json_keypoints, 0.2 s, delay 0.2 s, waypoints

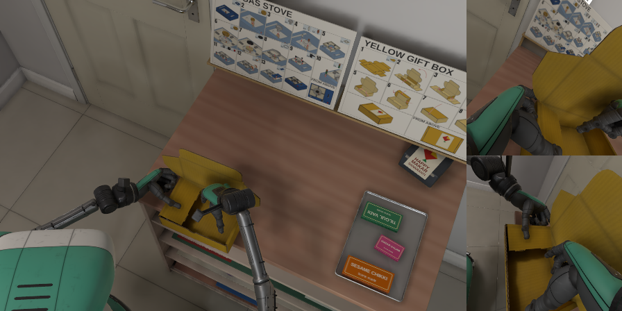R 478 -70 88, -17 0 -98, 58 81 -10, 67, tips 15 -11 123, 16 98 126, 6 44 75, -10 40 66, -22 39 60. L 514 51 63, 22 -90 -38, -96 -27 7, 66, tips 15 7 123, 15 -105 124, 6 -44 75, -10 -40 66, -22 -39 59. Base. Camera -6 -404 1437, 44 23 -87, 45 -89 -2
{"right": {"points": [498.8, -70.7, 206.3, 452.4, -105.7, 92.6, 503.3, -35.3, 83.7], "thumb": [15.3, -11.3, 123.0], "index": [16.3, 98.0, 126.2], "middle": [5.7, 44.0, 74.7], "ring": [-9.9, 40.1, 66.3], "little": [-21.7, 38.9, 59.6]}, "left": {"points": [487.8, 158.5, 108.1, 473.0, 39.0, 66.0, 555.9, 62.0, 60.1], "thumb": [15.2, 6.8, 123.3], "index": [14.8, -105.1, 123.7], "middle": [6.3, -43.7, 74.6], "ring": [-9.7, -39.8, 65.7], "little": [-21.6, -39.1, 59.2]}, "base": [0.0, 0.0, 0.000]}

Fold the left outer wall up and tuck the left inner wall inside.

{"right": {"points": [480.5, -68.3, 220.1, 428.2, -79.5, 103.3, 498.8, -20.8, 102.1], "thumb": [15.5, -11.2, 123.0], "index": [15.7, 105.2, 124.1], "middle": [5.8, 43.9, 75.3], "ring": [-9.7, 40.4, 66.7], "little": [-21.5, 39.6, 59.6]}, "left": {"points": [487.4, 158.2, 107.6, 472.6, 38.9, 64.9, 555.8, 61.9, 59.4], "thumb": [13.2, 6.7, 123.3], "index": [15.3, -104.7, 124.1], "middle": [6.1, -42.9, 74.2], "ring": [-9.8, -40.1, 65.0], "little": [-20.9, -38.6, 57.7]}, "base": [0.0, 0.6, 0.000]}
